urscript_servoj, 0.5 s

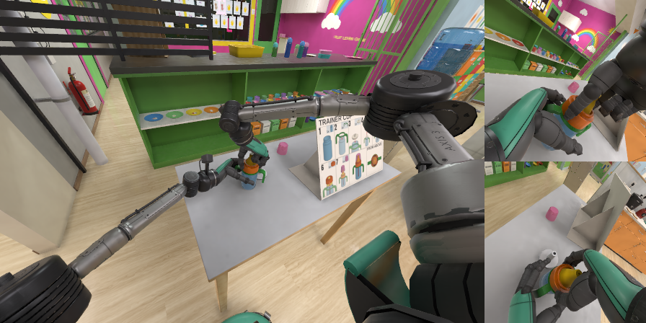R joints 116 47 -117 101 80 -98 144, 506 -280 108, 4 11 -99, -5 -99 -11, 51, tips 15 20 124, 24 86 125, 6 87 125, -10 43 56, -22 42 51. L joints 63 -3 -77 52 135 -22 -6, 508 -287 67, -41 -86 -28, -90 43 0, 88, tips 16 5 125, 21 -98 125, 4 -98 125, -12 -99 121, -28 -99 105. Torso joints 230. Base. Head -27 33. Camera 141 -40 490, 66 -38 -65, -45 -89 6
servoj([2.0193, 0.8285, -2.0494, 1.7654, 1.3913, -1.7059, 2.5198]) # right
rq_move(118) # right
set_thumb([0.015, 0.020, 0.124]) # right
set_index([0.024, 0.086, 0.125]) # right
set_middle([0.006, 0.087, 0.125]) # right
set_ring([-0.010, 0.043, 0.056]) # right
set_little([-0.022, 0.042, 0.051]) # right
servoj([1.1026, -0.0543, -1.3456, 0.9096, 2.3526, -0.3919, -0.1043]) # left
rq_move(21) # left
set_thumb([0.016, 0.005, 0.125]) # left
set_index([0.021, -0.098, 0.125]) # left
set_middle([0.004, -0.098, 0.125]) # left
set_ring([-0.012, -0.099, 0.121]) # left
set_little([-0.028, -0.099, 0.105]) # left
set_torso([0.230])
set_base([0.000, 0.000, 0.0000])
set_head([-0.4701, 0.5766])

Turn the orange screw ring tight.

servoj([2.0189, 0.8293, -2.0490, 1.7650, 1.3920, -1.7042, 2.5185]) # right
rq_move(158) # right
set_thumb([0.018, 0.048, 0.116]) # right
set_index([0.023, 0.071, 0.124]) # right
set_middle([0.006, 0.070, 0.122]) # right
set_ring([-0.010, 0.042, 0.056]) # right
servoj([1.1007, -0.0538, -1.3462, 0.9116, 2.3499, -0.3851, -0.1009]) # left
rq_move(86) # left
set_thumb([0.015, -0.007, 0.124]) # left
set_index([0.021, -0.082, 0.125]) # left
set_middle([0.004, -0.083, 0.125]) # left
set_ring([-0.012, -0.083, 0.121]) # left
set_little([-0.028, -0.087, 0.109]) # left
set_base([0.000, 0.000, 0.0001])
set_head([-0.4688, 0.5764])
